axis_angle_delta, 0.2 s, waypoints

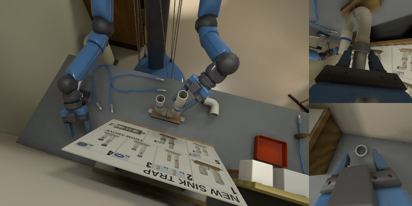R 701 -398 72, 77 4 -64, 5 -100 0, 70. L 628 38 186, 36 -68 -64, 88 47 0, 50. Base. Camera 850 -79 767, -37 3 -93, 6 100 0

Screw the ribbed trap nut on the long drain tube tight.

right position: 0.0 0.0 0.0
left position: 0.0 0.0 -0.1; rotation: 0.00 0.00 -1.00 20.0; gripper: 4.2
base: 0.0 0.0 0.0
